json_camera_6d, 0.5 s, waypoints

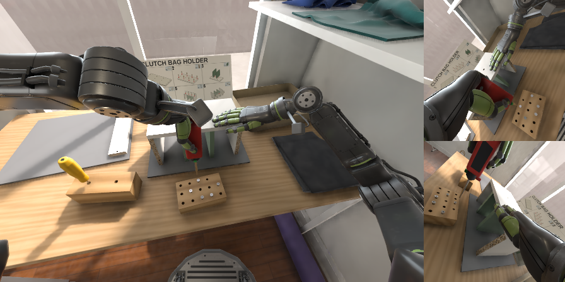R 102 -15 546, -23 61 76, -94 -33 -2, 30, tips 55 104 74, 27 143 97, 5 155 100, -18 145 97, -40 123 85. L -53 -1 390, 3 68 73, -41 68 -61, 29, tips 36 -26 122, 17 -73 125, 3 -66 124, -12 -63 121, -27 -68 109. Base. Head 0 47. Camera 526, 0 -68 -73
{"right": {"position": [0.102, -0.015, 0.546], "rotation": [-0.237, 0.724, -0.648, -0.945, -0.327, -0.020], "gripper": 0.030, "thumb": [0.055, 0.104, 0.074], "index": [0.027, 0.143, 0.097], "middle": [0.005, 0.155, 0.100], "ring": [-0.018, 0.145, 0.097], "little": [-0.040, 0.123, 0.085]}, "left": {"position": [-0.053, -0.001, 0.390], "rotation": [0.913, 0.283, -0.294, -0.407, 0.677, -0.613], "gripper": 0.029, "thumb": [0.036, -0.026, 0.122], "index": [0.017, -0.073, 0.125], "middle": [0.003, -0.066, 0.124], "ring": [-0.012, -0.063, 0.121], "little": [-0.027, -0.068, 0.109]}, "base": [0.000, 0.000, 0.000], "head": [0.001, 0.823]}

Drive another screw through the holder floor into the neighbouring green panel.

{"right": {"position": [0.107, 0.003, 0.560], "rotation": [-0.229, 0.710, -0.667, -0.967, -0.247, 0.068], "gripper": 0.015, "thumb": [0.055, 0.104, 0.074], "index": [0.026, 0.132, 0.108], "middle": [0.006, 0.125, 0.124], "ring": [-0.018, 0.143, 0.100], "little": [-0.040, 0.123, 0.085]}, "left": {"position": [-0.053, 0.006, 0.399], "rotation": [0.912, 0.275, -0.303, -0.408, 0.676, -0.614], "gripper": 0.014, "thumb": [0.032, -0.053, 0.112], "index": [0.018, -0.056, 0.121], "middle": [0.003, -0.061, 0.122], "ring": [-0.012, -0.063, 0.121], "little": [-0.027, -0.068, 0.109]}, "base": [0.000, 0.000, 0.000], "head": [-0.001, 0.822]}
